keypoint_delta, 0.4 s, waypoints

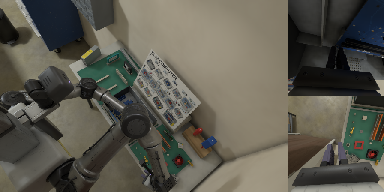R 95 1051 76, -35 91 24, 57 0 82, 14. L 98 1220 455, 39 84 38, -70 0 71, 8. Base. Camera 1254, 7 90 44, 100 -8 0

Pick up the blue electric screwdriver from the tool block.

R500491503484503461522499532 L499491500498500504504500497
